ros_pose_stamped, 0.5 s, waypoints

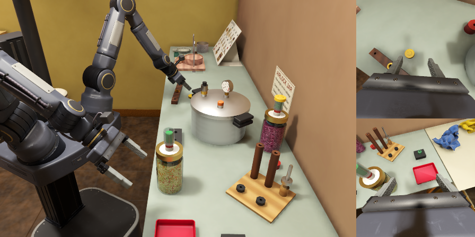R 522 -168 229, 74 21 -64, 27 -96 0, 110. L 272 634 109, 33 59 -74, 80 -59 -12, 68. Base. Camera 888 -599 723, -41 75 -52, 88 48 0
right_pose: {position: {x: 0.5216, y: -0.1677, z: 0.2285}, orientation: {x: -0.898, y: -0.125, z: -0.418, w: 0.057}}
right_gripper: {position: 0.1099}
left_pose: {position: {x: 0.2723, y: 0.6340, z: 0.1089}, orientation: {x: -0.842, y: -0.398, z: -0.295, w: 0.213}}
left_gripper: {position: 0.0679}
base: {forward: 0.0000, left: 0.0000, turn_left: 0.000}

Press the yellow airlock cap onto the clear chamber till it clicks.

right_pose: {position: {x: 0.5216, y: -0.1673, z: 0.2286}, orientation: {x: -0.898, y: -0.125, z: -0.418, w: 0.057}}
left_pose: {position: {x: 0.2699, y: 0.6959, z: 0.0440}, orientation: {x: -0.825, y: -0.445, z: -0.306, w: 0.168}}
base: {forward: -0.0001, left: 0.0001, turn_left: 0.000}
